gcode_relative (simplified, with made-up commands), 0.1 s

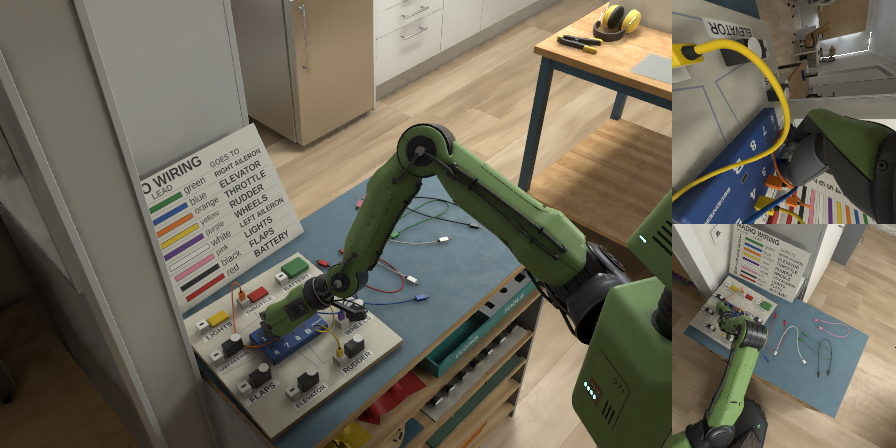R 571 -440 933, 34 -62 -71, 87 49 -2, 0, tips 12 39 123, 16 60 126, 7 44 63, -10 43 56. Base. Camera 617 425 1941, -17 -74 -66, -97 26 -4

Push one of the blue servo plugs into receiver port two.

G91 G1 X0.0 Y0.0 Z0.0 A0.0 B0.0 C0.0 S0.6
M100 (thumb) -0.5 -10.7 3.5
M100 (index) -1.6 10.5 4.0
M100 (middle) 0.4 -0.6 1.4
M100 (ring) 0.0 0.2 1.9
